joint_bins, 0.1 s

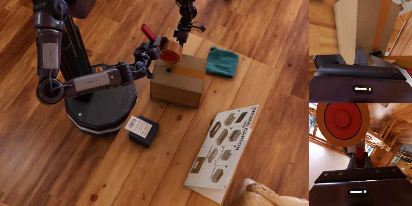R joints 36 67 -62 113 -22 32 14, 426 -61 391, 11 97 -22, -85 -3 -53, 22. L joints 83 27 -122 79 -24 20 -29, 526 18 213, 1 -59 -81, 3 -81 59, 0. Torso joints 933. Base. Camera 668 -909 1624, -12 40 -91, 96 28 0

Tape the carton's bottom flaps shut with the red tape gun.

124 132 128 132 132 127 125 28 128 128 128 128 128 128 128 9 128 128 128 128
